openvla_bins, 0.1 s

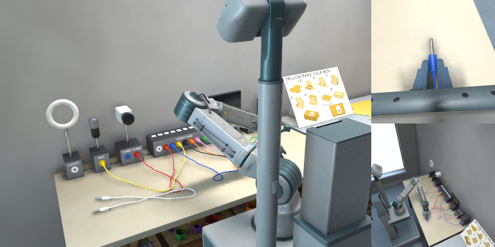R 427 172 1425, 54 75 37, 16 35 -93, 12. Base. Camera 703, -6 -93 -35

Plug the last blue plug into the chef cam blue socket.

127 121 126 128 128 128 1 128 128 128
